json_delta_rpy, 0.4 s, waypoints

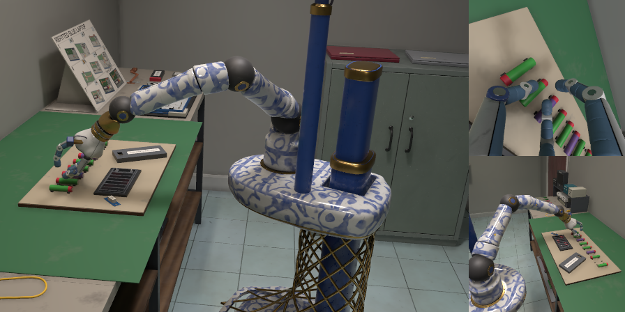R 524 524 60, 61 27 -74, 69 -64 34, 31, tips 0 -24 146, 21 12 147, -21 12 147. Base. Camera -529 1634 712, 40 -84 -37, -89 -45 5

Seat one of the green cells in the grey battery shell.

{"arm": {"position": {"x": 1.7, "y": 1.8, "z": -1.2}, "rotation": {"roll": 0.0, "pitch": -0.5, "yaw": -0.4}, "thumb": {"thumb_x": 0.0, "thumb_y": 0.5, "thumb_z": 0.4}, "index": {"index_x": 0.2, "index_y": 0.4, "index_z": 0.4}, "middle": {"middle_x": -0.3, "middle_y": 0.3, "middle_z": 0.1}}, "base": {"forward": 0.1, "left": -0.1, "turn_left": 0.0}}
